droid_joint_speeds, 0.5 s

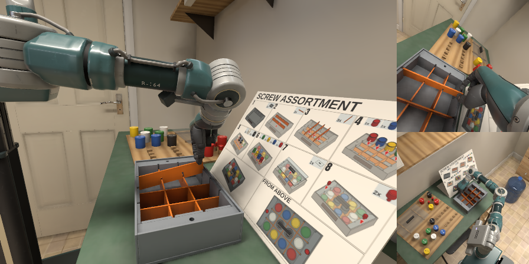R joints 68 74 -72 62 128 -86 -95, 486 -458 975, 1 8 -100, 20 98 8, 3, tips 15 34 124, 16 60 126, 7 44 73, -10 41 65, -21 39 59. Torso joints 738. Base. Camera 284 -881 1162, 42 88 -25, 91 -42 3

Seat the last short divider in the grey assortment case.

[-0.10, -0.06, 0.10, -0.30, 0.36, -0.13, -0.01, 0.97, 0.000, 0.000, 0.000, 0.000, 0.000, 0.000, 0.000, 0.000, 0.000, 0.000, 0.000, 0.000, 0.000, 0.000, 0.000, 0.000, 0.000, 0.000, 0.000]
